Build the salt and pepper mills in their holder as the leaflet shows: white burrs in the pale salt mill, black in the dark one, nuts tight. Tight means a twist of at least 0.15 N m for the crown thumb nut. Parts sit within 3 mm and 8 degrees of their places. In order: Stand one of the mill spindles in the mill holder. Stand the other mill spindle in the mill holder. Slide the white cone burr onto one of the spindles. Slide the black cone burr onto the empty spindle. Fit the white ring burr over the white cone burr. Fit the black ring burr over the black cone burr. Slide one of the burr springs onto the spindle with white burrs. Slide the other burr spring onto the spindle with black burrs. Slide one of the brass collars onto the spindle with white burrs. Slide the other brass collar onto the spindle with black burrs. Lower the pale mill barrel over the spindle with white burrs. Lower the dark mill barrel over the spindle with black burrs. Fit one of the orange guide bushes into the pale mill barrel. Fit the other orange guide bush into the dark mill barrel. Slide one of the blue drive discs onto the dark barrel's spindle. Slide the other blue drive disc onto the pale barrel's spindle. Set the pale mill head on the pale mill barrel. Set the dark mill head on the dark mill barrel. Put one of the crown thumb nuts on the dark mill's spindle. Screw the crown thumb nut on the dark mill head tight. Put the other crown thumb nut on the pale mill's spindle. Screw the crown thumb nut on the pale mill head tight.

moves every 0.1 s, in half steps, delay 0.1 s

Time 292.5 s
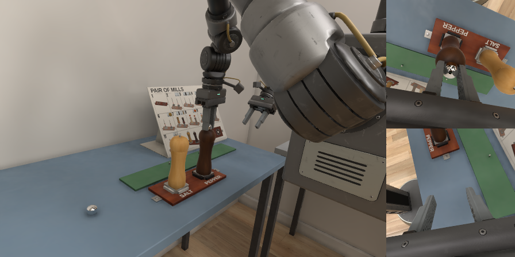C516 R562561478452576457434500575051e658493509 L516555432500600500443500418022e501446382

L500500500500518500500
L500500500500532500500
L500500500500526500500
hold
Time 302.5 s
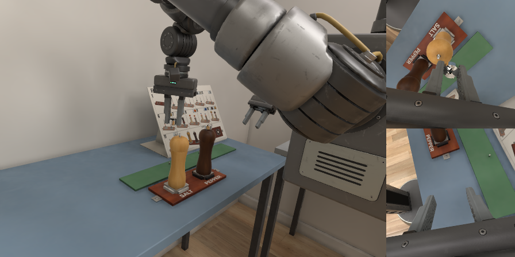C516 R562561478452576457434500575051e658493509 L491547411499600500401499515023e469460357

L517518504501476498500
L509512501500482500500
L504506501500488500500
L500502500500494500500
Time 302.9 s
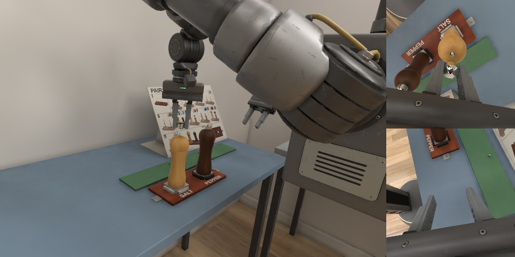C516 R562561478452576457434500575051e658493509 L494550412500600500400500499023e469462360

hold
hold
hold
L500498486
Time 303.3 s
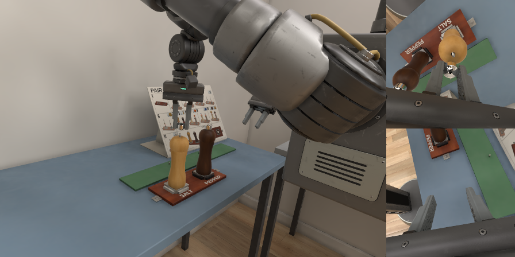C516 R562561478452576457434500575051e658493509 L494551412500600500400500498023e468462359

L499498473
L498506474
L499516484
L499520494
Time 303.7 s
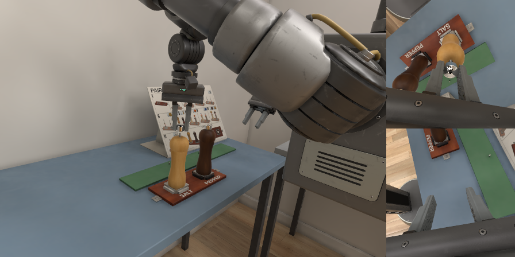C516 R562561478452576457434500575051e658493509 L494552408500600500400500498023e467463356

L500518500
hold
L500504500
hold
